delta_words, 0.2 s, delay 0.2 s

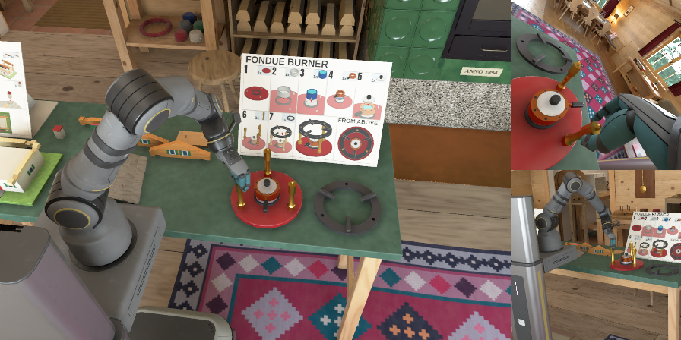R -63 828 704, 0 100 1, 58 1 -81, 13, tips 12 21 105, 13 57 106, 5 37 57. Base. Camera 936, -2 74 67, 100 3 0

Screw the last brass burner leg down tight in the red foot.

R left 1 ccw 31 close 13t501512497i501489497m500500502 B500500500
